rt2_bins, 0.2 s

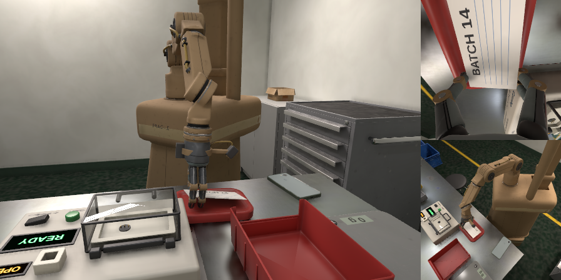R 359 272 40, 11 -1 -99, 71 70 7, 61, tips 0 -43 122, 10 33 123, -10 33 123. Camera 784 589 308, -81 -52 -26, -54 84 0

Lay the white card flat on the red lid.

0 128 128 127 128 128 128 145 128 128 128 128 128 128 128 128 128
